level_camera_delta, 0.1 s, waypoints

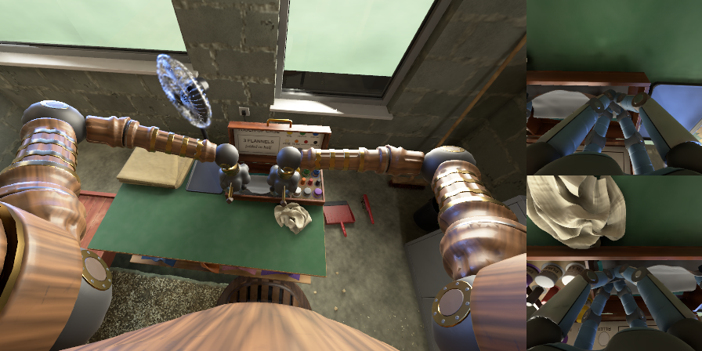R 77 810 437, -2 99 14, -66 -12 74, 0, tips 0 -9 180, 13 -2 181, -1 10 181, -14 3 182. L -111 811 449, 4 99 14, -75 12 -65, 0, tips 0 10 180, 12 4 184, 1 -9 183, -11 -2 183. Camera 1709, 0 85 53, 100 0 0

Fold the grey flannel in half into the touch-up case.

R500500500t500492501i500502498m502505499r501497496 L500500500501500500500t500505500i502496495m499494498r497502496
